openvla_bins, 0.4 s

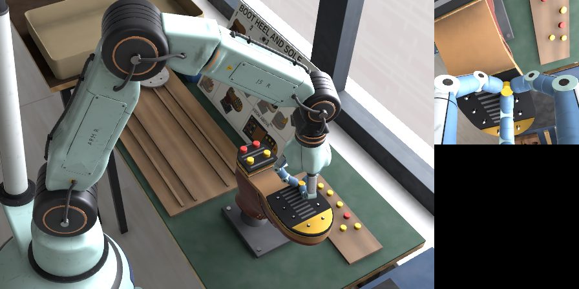R 178 91 1196, -1 70 72, 94 25 -23, 11, tips 0 -14 131, 12 6 132, -11 7 131. Base. Camera 1947, 1 -70 -72

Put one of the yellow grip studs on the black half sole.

128 129 129 128 128 128 23 128 123 131 135 132 132 121 132 131 128 128 128
